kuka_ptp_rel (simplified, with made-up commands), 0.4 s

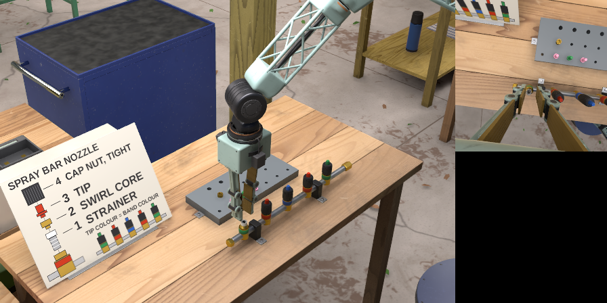R joints -20 57 80 0 43 64, 898 309 123, 1 0 -100, -69 -72 0, 29. Torso joints 249. Base. Camera 890 1667 1248, 3 -82 -57, -100 -4 0

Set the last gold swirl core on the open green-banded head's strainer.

PTP_REL {A1 5.34, A2 0.65, A3 -1.23, A4 -0.06, A5 0.55, A6 -5.30}
